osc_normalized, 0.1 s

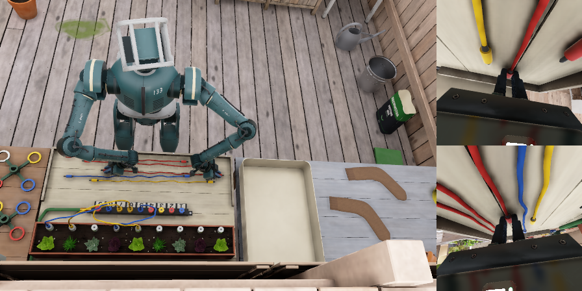R 303 -185 17, 0 -64 -77, 100 0 0, 12. L 308 398 16, 0 64 -76, -100 0 0, 12. Base. Camera 1037 92 1775, -45 15 -88, 3 99 16

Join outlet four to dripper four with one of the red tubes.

[-0.001, 0.005, 0.060, 0.029, -0.003, -0.021, 1.00, 0.000, -0.004, 0.060, -0.036, 0.001, 0.014, 1.00, 0.000, 0.000, 0.000]
